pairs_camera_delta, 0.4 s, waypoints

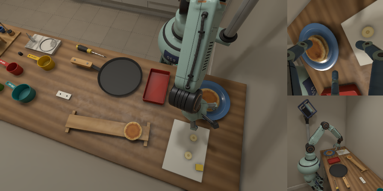R 233 76 636, 46 28 85, -87 35 36, 104, tips 0 -64 147, 51 30 147, -50 29 147. Base. Camera 723, -4 -40 -92

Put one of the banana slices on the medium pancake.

position x=-3 y=+32 z=-7 rotation rx=-2.2 ry=-9.2 rz=+4.0 grip=-32 thumb thumb_x=+0 thumb_y=+13 thumb_z=+0 index index_x=-16 index_y=-10 index_z=-5 middle middle_x=+16 middle_y=-10 middle_z=-7 | base forward=+0 left=+0 turn_left=+0.0
